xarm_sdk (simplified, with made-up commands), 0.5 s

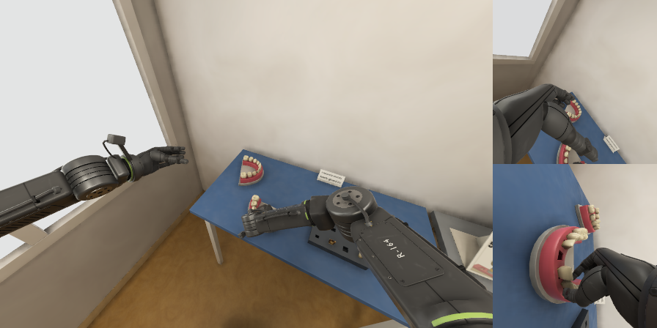R 532 -68 65, 8 -55 -83, 98 18 -2, 10, tips 14 22 104, 13 52 106, 5 38 53, -8 36 47, -18 35 42. L 505 209 430, 37 -89 -26, -85 -44 29, 81, tips 13 10 103, 18 -89 104, 3 -89 105, -11 -90 102, -24 -88 86. Base. Camera 138 7 739, 74 4 -67, 6 -100 0
right.set_servo_cartesian([532.0, -67.7, 65.2, -178.4, 33.6, 101.4])
right.set_gripper_position(107)
right.move_thumb(13.6, 22.4, 103.8)
right.move_index(13.1, 52.0, 105.6)
right.move_middle(5.5, 38.3, 53.0)
right.move_ring(-8.1, 35.6, 46.7)
right.move_little(-18.4, 35.3, 42.3)
left.set_servo_cartesian([505.5, 208.7, 429.5, 131.6, -67.2, -16.6])
left.set_gripper_position(850)
left.move_thumb(12.7, 10.3, 103.3)
left.move_index(17.8, -89.0, 104.3)
left.move_middle(3.3, -89.5, 105.3)
left.move_ring(-10.6, -90.1, 102.1)
left.move_little(-23.6, -87.9, 85.7)
base.move(0.0, 0.0, 0.0)

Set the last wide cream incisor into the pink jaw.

right.set_servo_cartesian([526.8, -81.8, 97.2, -178.3, 33.6, 101.0])
right.set_gripper_position(280)
right.move_thumb(12.5, 12.5, 105.0)
right.move_index(13.0, 65.2, 105.7)
right.move_middle(5.5, 37.6, 61.0)
right.move_ring(-8.1, 35.2, 53.0)
right.move_little(-17.3, 31.9, 48.2)
left.set_servo_cartesian([505.5, 208.8, 429.5, 131.7, -67.1, -16.6])
base.move(0.0, -0.1, 0.0)
